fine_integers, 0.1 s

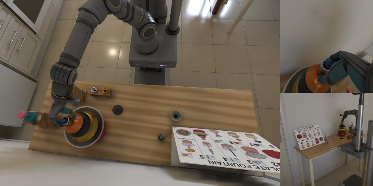R 577 -270 257, 31 16 -94, 57 -82 5, 34, tips 13 16 104, 17 63 105, 3 62 105. Base. Camera 642 74 823, -33 -11 -94, -8 99 -8
57678,-27003,25692,-28963,-9124,-5335,3438,1277,1566,10442,1745,6309,10536,336,6221,10542,0,0,0

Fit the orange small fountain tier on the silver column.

57747,-27003,25782,-28959,-9123,-5336,3606,1270,1431,10452,1750,6429,10544,338,6336,10556,6,-3,-4
